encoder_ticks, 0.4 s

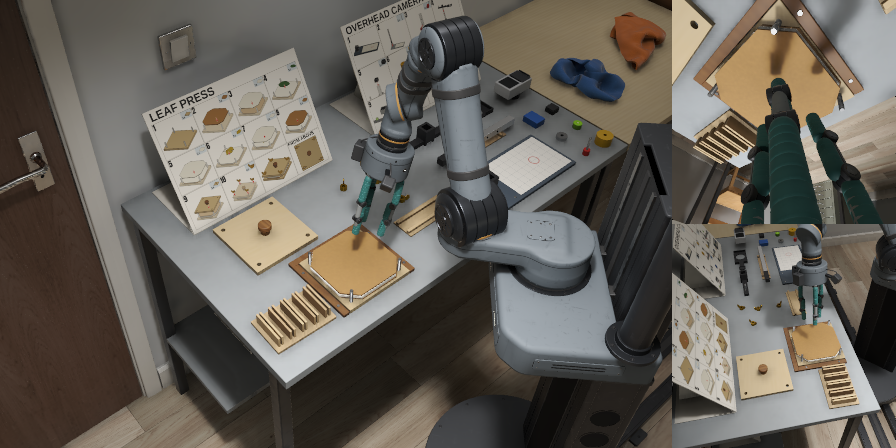R joints 5 56 20 134 19 39 -51, 402 -186 914, 19 20 -96, -68 -68 -28, 50. Torso joints 757. Base. Camera 376 953 2057, 6 -70 -71, -100 -9 1
2109,2681,2277,3576,2261,2494,1464,50,757,0,0,2048

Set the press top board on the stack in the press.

1991,2609,2270,3530,1993,2447,1917,50,757,0,0,2048
